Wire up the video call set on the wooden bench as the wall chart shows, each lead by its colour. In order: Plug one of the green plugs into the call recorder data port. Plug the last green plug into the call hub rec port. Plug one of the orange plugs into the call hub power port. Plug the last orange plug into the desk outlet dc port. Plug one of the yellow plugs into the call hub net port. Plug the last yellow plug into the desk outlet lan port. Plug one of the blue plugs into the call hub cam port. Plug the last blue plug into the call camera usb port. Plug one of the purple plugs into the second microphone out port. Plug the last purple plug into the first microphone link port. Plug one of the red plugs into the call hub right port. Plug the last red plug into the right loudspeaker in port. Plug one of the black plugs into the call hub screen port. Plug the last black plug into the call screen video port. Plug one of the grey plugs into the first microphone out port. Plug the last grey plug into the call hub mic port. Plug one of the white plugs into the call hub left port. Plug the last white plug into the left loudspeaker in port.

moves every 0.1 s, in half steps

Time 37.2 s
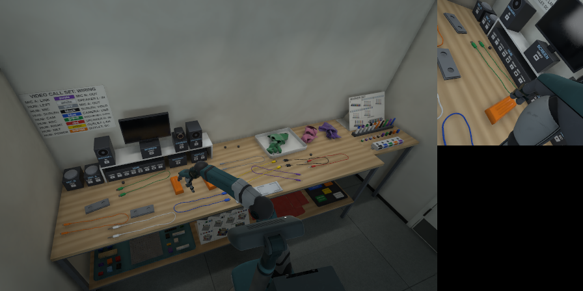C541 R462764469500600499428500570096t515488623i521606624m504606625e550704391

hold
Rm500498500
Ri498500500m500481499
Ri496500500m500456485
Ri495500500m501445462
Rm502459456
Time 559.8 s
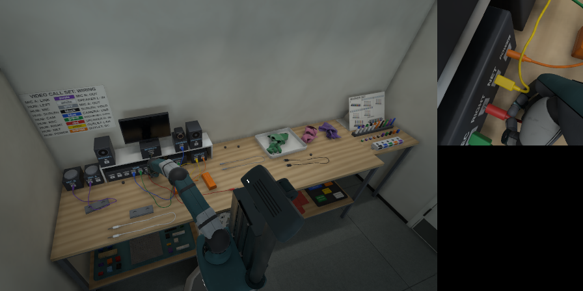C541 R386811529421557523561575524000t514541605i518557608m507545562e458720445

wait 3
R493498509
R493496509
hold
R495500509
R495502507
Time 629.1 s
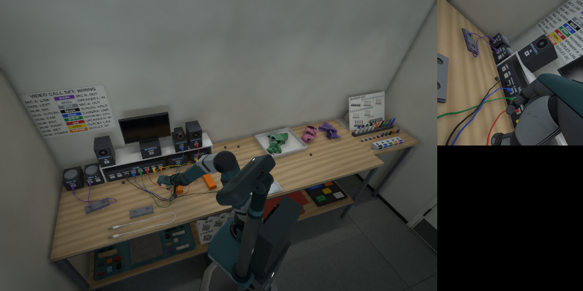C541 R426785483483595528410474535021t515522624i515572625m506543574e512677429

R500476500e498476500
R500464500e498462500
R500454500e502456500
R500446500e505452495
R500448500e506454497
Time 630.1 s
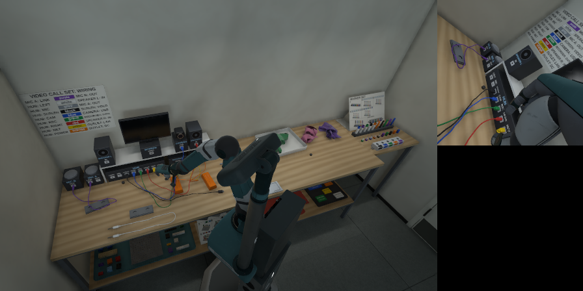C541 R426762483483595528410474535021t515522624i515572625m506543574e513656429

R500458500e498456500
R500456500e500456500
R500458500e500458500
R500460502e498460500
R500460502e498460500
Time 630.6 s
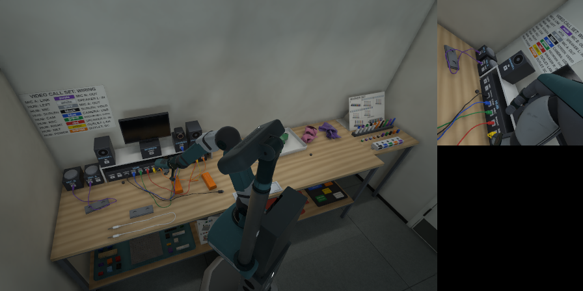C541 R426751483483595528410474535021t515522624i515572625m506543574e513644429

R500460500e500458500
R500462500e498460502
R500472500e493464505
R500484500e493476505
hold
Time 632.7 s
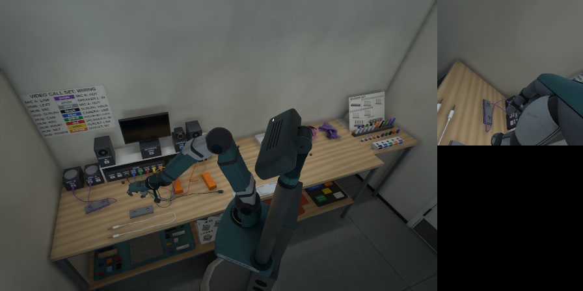C541 R405743430474595519403474499021t515522624i515572625m506543574e504635414

B500500582
B500500583
B500500583
B500500583
B500500582
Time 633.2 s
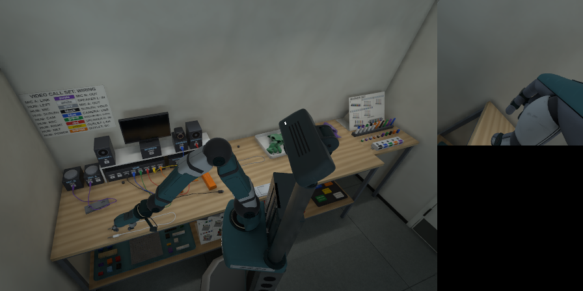C541 R402743389470595512407474473021t515522624i515572625m506543574e503635399

B500500578
B500500574
B500500569
B500500563
B500500556
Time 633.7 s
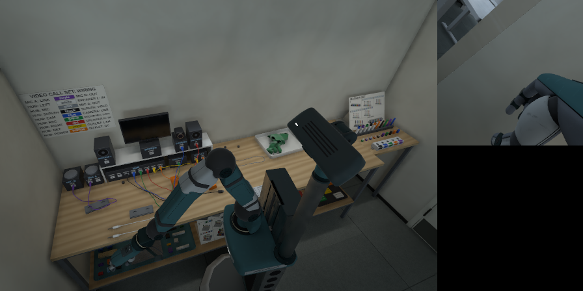C541 R411743350468595503418474449021t515522624i515572625m506543574e505635386

R500500500 B500500548
B500500539
B500500531
R500500500 B500500522
R498500502 B500500513
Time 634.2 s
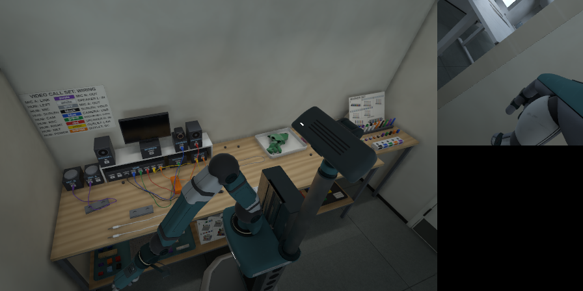C541 R419743331468595499426474439021t515522624i515572625m506543574e507635380

B498500505
B489500501
B475500499
B460500499
B449500500
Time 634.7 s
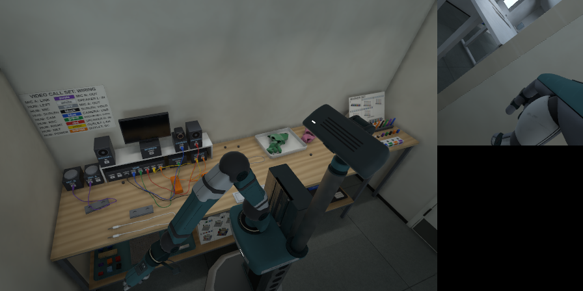C541 R431743334468595499426474438021t515522624i515572625m506543574e516635383

B442500501
B440500501
B441500501
B448500501
B459500501
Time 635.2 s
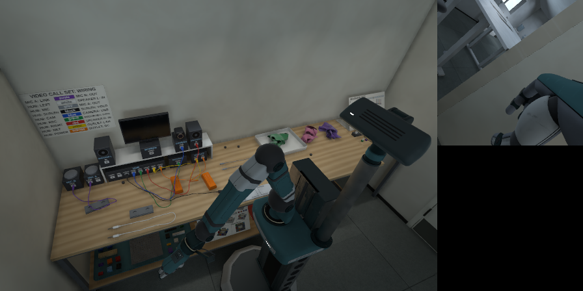C541 R460743343467595498426474438021t515522624i515572625m506543574e545635393

B473500500
B487500499
B497500496
B501500489
B501500480
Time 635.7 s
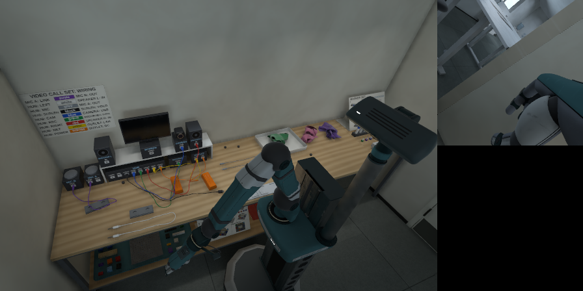C541 R462743347468595499425474439021t515522624i515572625m506543574e551635396

R500498502 B500500470
B500500462
R498500502 B500500454
B500500447
B500500440
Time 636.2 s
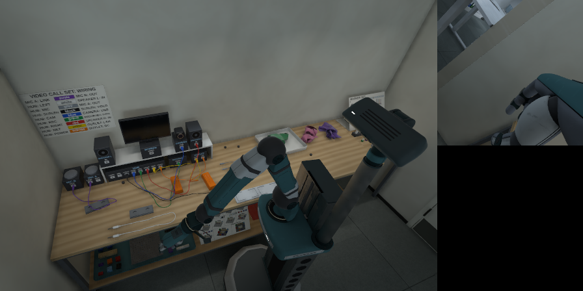C541 R453743370468595505416474452021t515522624i515572625m506543574e549635402

B500500434
R500500502 B500500428
B500500424
B500500421
B500500419
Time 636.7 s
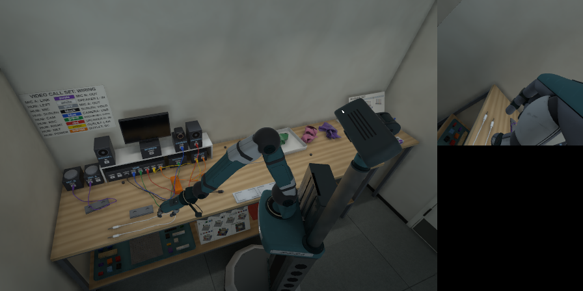C541 R446743411470595513406474477021t515522624i515572625m506543574e547635415

B500500416
B500500415
R500500502 B500500416
B500500417
B500500419
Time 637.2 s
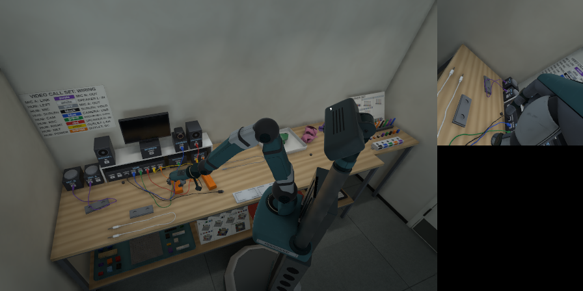C541 R450743453475595521404474504021t515522624i515572625m506543574e549635430

B500500423
B500500428
B500500432
B500500437
R500500500498500500500 B500500445
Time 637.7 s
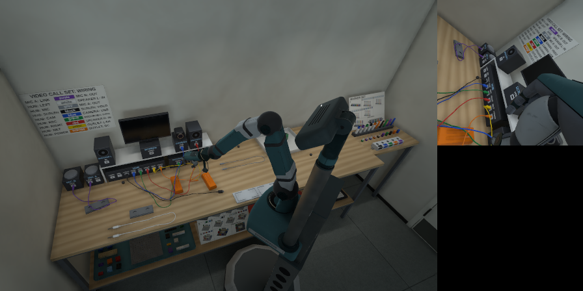C541 R465743489482595527408474529021t515522624i515572625m506543574e554635442

B500500452
R500500500500500500500 B500500459
R500500500 B500500467
B500500476
B500500486
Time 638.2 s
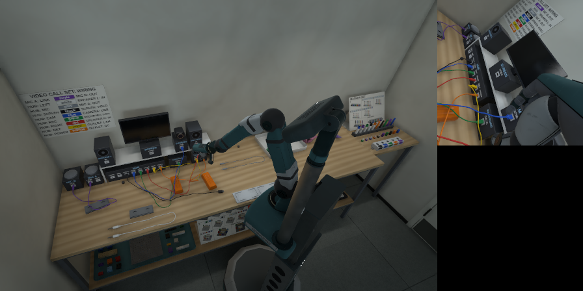C541 R477743507486595529413474542021t515522624i515572625m506543574e558635447

R500498498 B500500494
hold
hold
hold
R520524499493510505500
R542548498483520509500
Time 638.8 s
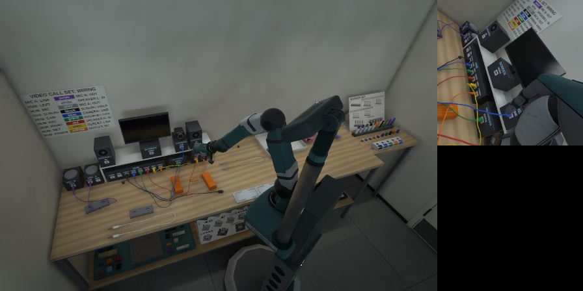C541 R479745508485595527415474545021t515522624i515572625m506543574e558635448

R556566496477528512500
R562572497474532514500
R568578496474536514500
R568578496474536516500
R568578496474536516500
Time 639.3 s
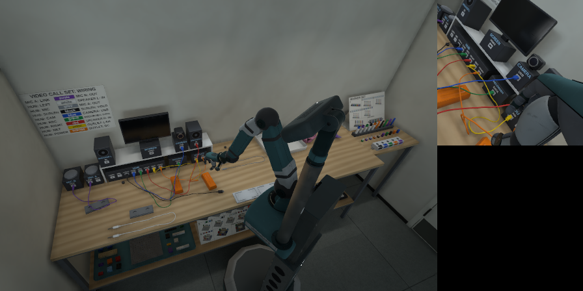C541 R494764505478597510436478573021t515522624i515572625m506543574e554639457

R570578497476538516500
R570578497476538516500
R570580495476538516500
R568580496478538515500
R568580496480538515500
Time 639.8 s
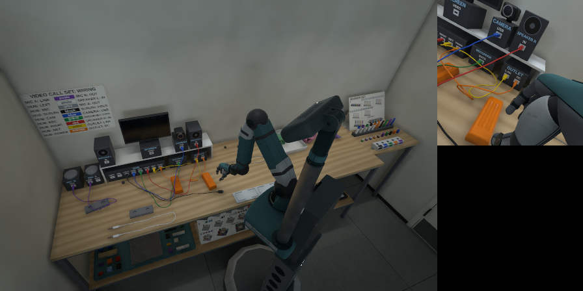C541 R510783503467594499465488593021t515522624i515572625m506543574e547652473

R566582496480538515500
R560580495482536515500
R540568496489524510500
R522552499495512505500
R508528501
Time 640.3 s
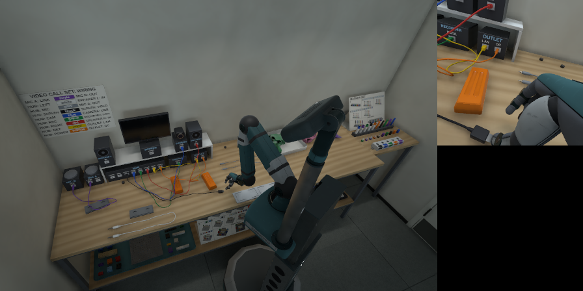C541 R523803502455589497494500600021t515522624i515572625m506543574e543671488

R504510501
hold
hold
R482510499500496502500
R463522496501492504500
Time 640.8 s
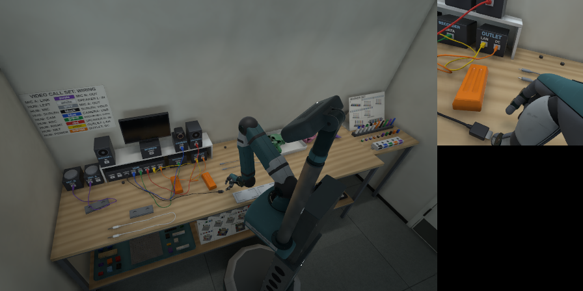C541 R522805502454589497493500600021t515522624i515572625m506543574e542674489

R456530492501492504500
R460530492499494504500
R473528494498496502500
R486526498500498502500
R496526499
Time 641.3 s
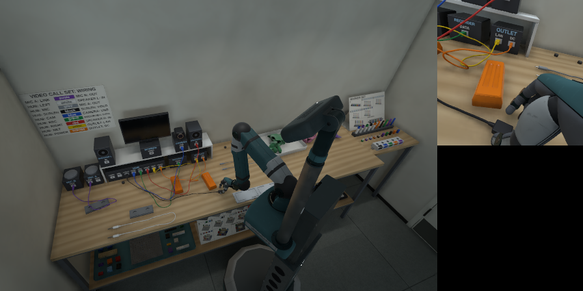C541 R514813500452588494488500599021t515522624i515572625m506543574e535682488

R500524498
R500514500
hold
hold
R498502500t500504500i500495500
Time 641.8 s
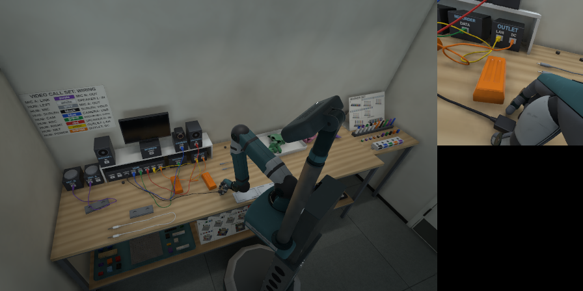C541 R514816500452587494488500599021t515522624i515572625m506543574e534685489

hold
Ri500495500
Rt500504500i500494500
Rt499504500i500494500
R502502500t499504500i500493499
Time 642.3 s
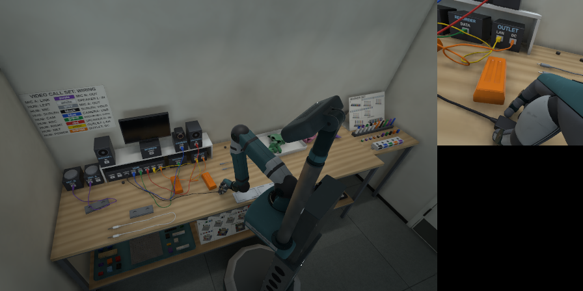C541 R513816500451587494488500599012t516528624i516565626m506543574e534685489

R502502500t499504500i500493499
Rt499504500i500494500
Rt499502499i500498499
Rt499508497i501493497m500500498
Rt500514496i502487495m500500497
Rt500516495i502486495m500500497
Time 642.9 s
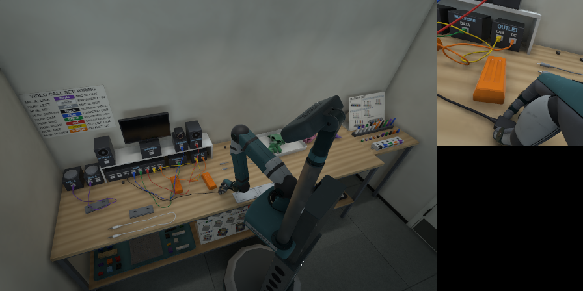C541 R514816500452587494488500599008t516529624i516561625m506543573e534686489

Rt500515496m500500497
Rm500500497
Rt500513496i502488496m500500497
Rt500515496i502487496m500500497
Rt500512497i502489497m500500497
Rt500507498i501493498m500500497
Rt500509498i502492498m500500497
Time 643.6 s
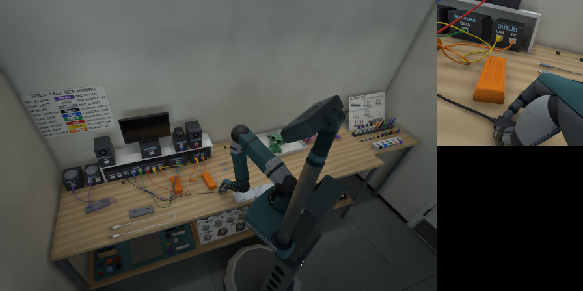C541 R514816500452587494488500599007t516530624i516561625m507544567e534685489

Rt500506499i501494499m500500497
Rt499506499m500501498
Ri500493498
Rt500508498i501492497m500501499
Rt500510497i501490496
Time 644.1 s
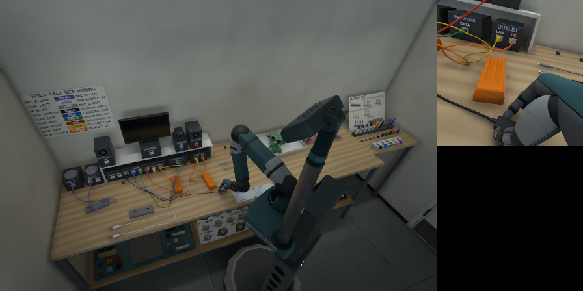C541 R514816500452587494488500599008t516530624i516561625m507545563e534685489

Rt500512496i501489496
Rt500513496i502487496
Rt500508498i501492498
Rt500505499i501495499
R498500500501492494500t500508498i501492498
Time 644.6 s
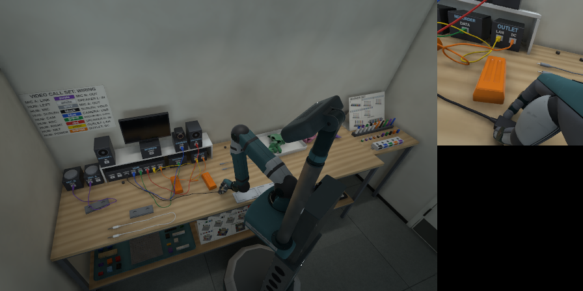C541 R514816500452587494488500599008t516530624i515561625m507545563e534685489

R493498497504482483500t500510497i502490497
R491498495506472475500t500508498i501492497
R491498495508466471500t500506499i501494498
R491498493510464470500
R491498491510462472500
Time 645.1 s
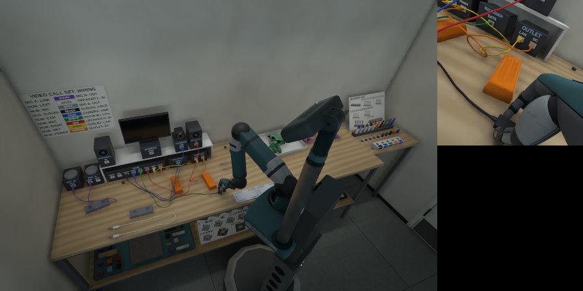C541 R513816499473596491464499593008t516530624i516562625m507545563e534679486

R489498492512462474500
R489498492513460476500
R491500491515460478500
R493500491517460479500
R493500491517460481500
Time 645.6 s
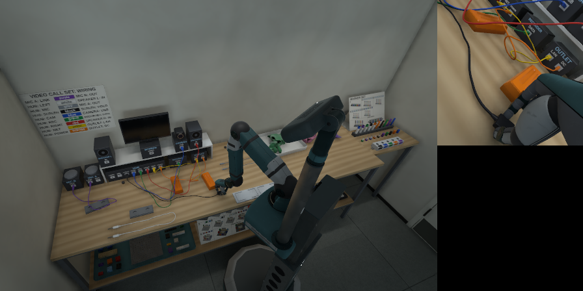C541 R511816497496600497435499576009t516530624i516561625m507545563e532675482

R492500489517460481500
R492502489520460483500
R494502489522460487500
R494500489525462488500
R494502487525462488500m500500501
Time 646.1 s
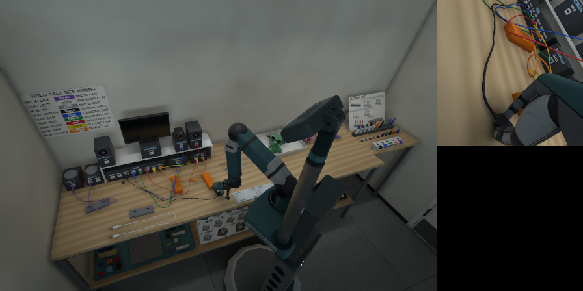C541 R510816495509598520411499545008t516530624i516561625m507545563e529676479

R496502486525462488500
R498502486527464490500
R498504486531464493500t500507498i501492498
R498504486534464495500t500509497i501491497m500500499
R500504488534466495500t501510497i502489497
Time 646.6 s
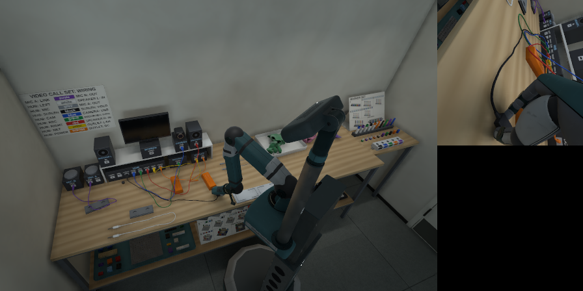C541 R509816493505588548401500512008t516530624i515562625m507545563e524681477

R501504492536470499500t500508498i501491498
R503506493538472500500t501510497i502489497
R505508493539474502500t500512497i502487496
R505508495541478504500t500513496i502486495
R503508495543480506500t501514496i503485495
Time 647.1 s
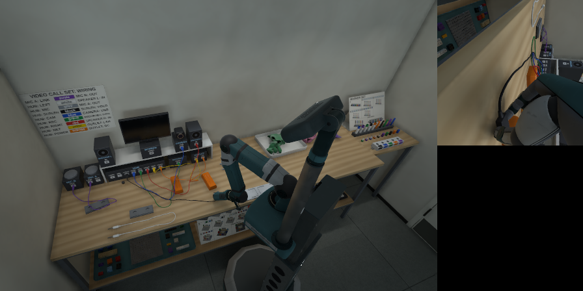C541 R509816492490566575401500487007t516531624i515562625m507545563e519695478

R503508495542482508500t501513496
R503508495537486506500
R504508497527492506500
R502504500513496504500
hold
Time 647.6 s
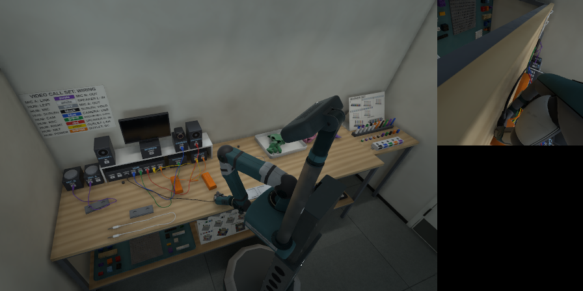C541 R510817492479542588403500476007t516531624i517561625m507545563e517711478

hold
R500500500500500500500t500508498i500490497
Rt501509497i501489496
Rt500506499i500493498
Rt500501500i500498499
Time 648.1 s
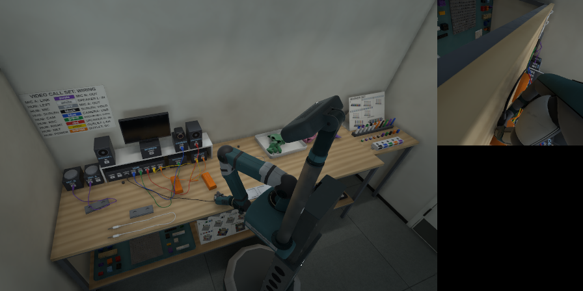C541 R510816492479542588403500476006t516531624i516560625m507545563e517711478

Rt500501500i500499499m500500502
Rm500499504
hold
Rt500501500m500499503
Ri500497500
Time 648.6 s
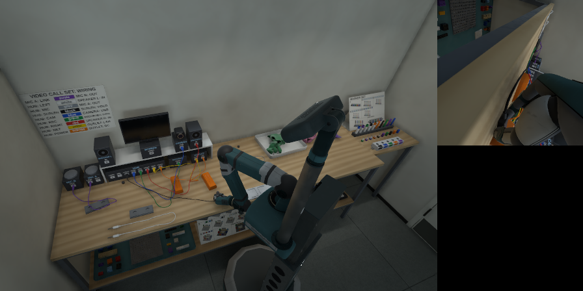C541 R510816492479542588403500476008t516530624i515563625m507544566e517711478

Rt500501500m500500502
Rt500501500i500498500m499500502
Rm499500503
hold
Rt500502499i501496499
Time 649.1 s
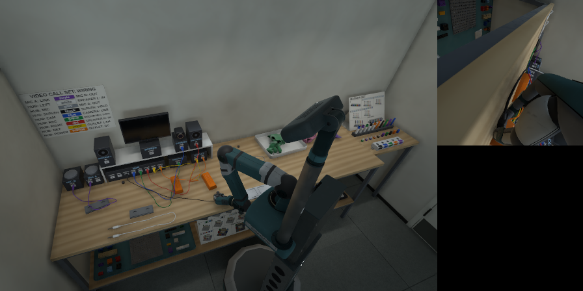C541 R510816492479542588403500476009t516529625i515563626m506543569e517711478

Rt500506498i501493498m500500499
Rm500500497
Rt500507499i501492498
R500498500t500506499m500500497
R500480500i501493498m500500497
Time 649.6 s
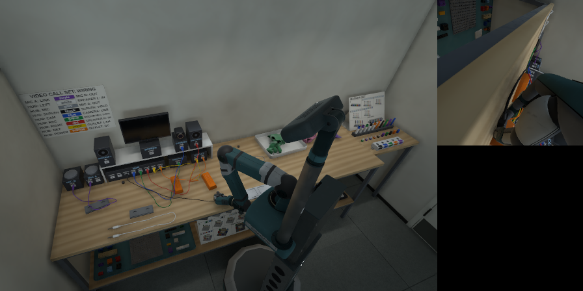C541 R510816492479542588403500476008t516530624i515561625m506543567e517711478

R500460500
R500452500
R500458500t500507498m500501499
R500476500
R500492500
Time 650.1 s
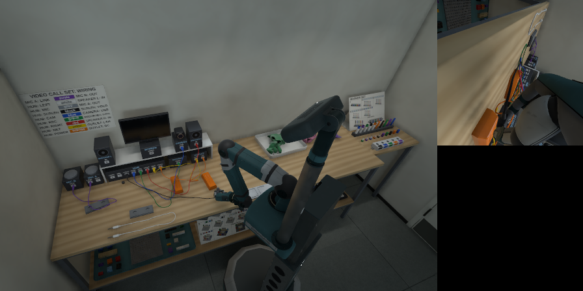C541 R510807492478542588403500476008t516530624i515562625m506544564e517701477

hold
hold
R485474496498496500500
R468448491498494498500
R456428489495490497500
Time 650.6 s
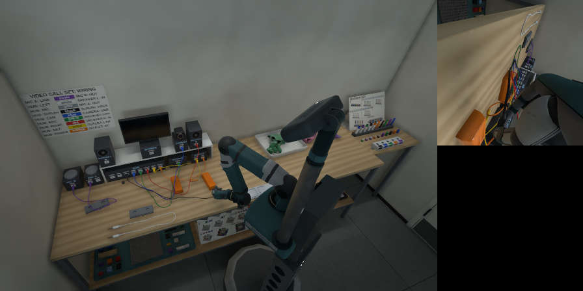C541 R506801491477543587403500474008t516530624i515562625m506544564e517693475

R448418488493490497500m500501499
R441414487493490497500
R437416487494490499500
R427424489496490499500
R420434492496490499500
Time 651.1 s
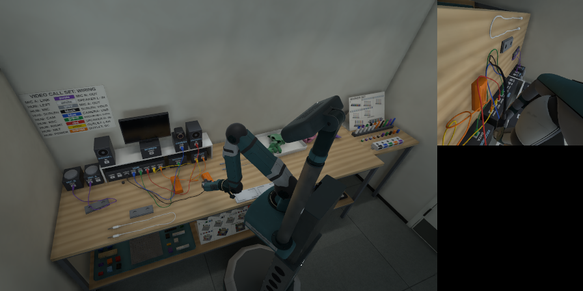C541 R488779488469548582407501464009t516530624i515561625m506545563e525663461

R412444495496490499500t501508498i501492498
R407450498496492499500
R405456498496492501500t501510498i501490497
R403464501496492501500t501511497i502488496
R399470503496494501500t501513496i502487495
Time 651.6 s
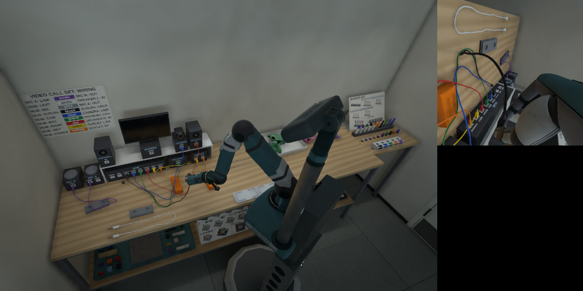C541 R463767488464551578409500458008t516530624i515561625m506545563e531652452

R398474505496494501500t501515496i502486495
R399478511t502517495i503485495
R400482519498498500500
R401488529m500500499
R402494537498500500500i502484494
